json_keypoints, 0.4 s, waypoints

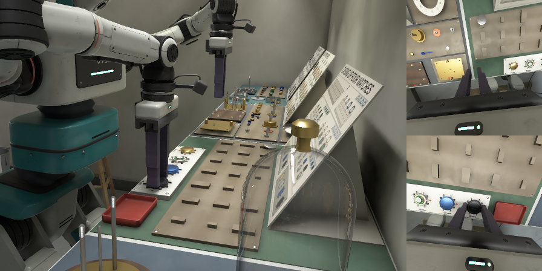R 360 -136 26, 0 0 -100, 8 -100 0, 44. L 371 291 143, 0 0 -100, 8 -100 0, 19. Base. Camera 675 -837 332, -29 92 -27, 95 31 4
{"right": {"points": [360.1, -136.2, 145.9, 357.7, -103.9, 25.9, 362.8, -168.0, 25.8]}, "left": {"points": [370.2, 291.2, 262.7, 372.2, 272.0, 142.6, 369.0, 310.8, 142.7]}, "base": [0.0, 0.0, 0.000]}

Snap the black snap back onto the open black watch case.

{"right": {"points": [360.2, -135.8, 145.9, 357.1, -96.3, 25.9, 363.4, -175.3, 25.8]}, "left": {"points": [369.8, 291.1, 263.1, 371.9, 271.9, 143.1, 368.7, 310.7, 143.2]}, "base": [0.1, -0.1, 0.000]}
